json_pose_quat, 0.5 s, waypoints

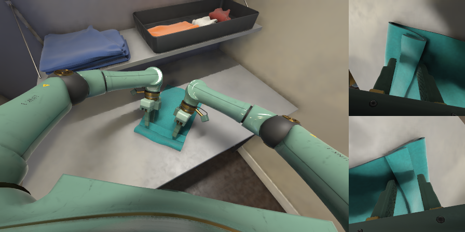R 398 40 37, -48 29 -83, -80 23 55, 35. L 435 179 36, -55 8 -83, 80 -23 -55, 35. Base. Head 9 56. Camera 136 11 564, 55 8 -83, 15 -99 0
{"right": {"position": [0.398, 0.040, 0.037], "rotation": [0.118, 0.558, -0.776, -0.269], "gripper": 0.035}, "left": {"position": [0.435, 0.179, 0.036], "rotation": [0.207, -0.759, -0.583, 0.201], "gripper": 0.035}, "base": [0.000, 0.000, 0.000], "head": [0.150, 0.979]}

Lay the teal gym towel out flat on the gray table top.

{"right": {"position": [0.402, 0.039, 0.041], "rotation": [0.061, 0.577, -0.789, -0.200], "gripper": 0.063}, "left": {"position": [0.439, 0.178, 0.040], "rotation": [0.135, -0.779, -0.594, 0.147], "gripper": 0.062}, "base": [0.000, 0.000, -0.001], "head": [0.149, 0.978]}
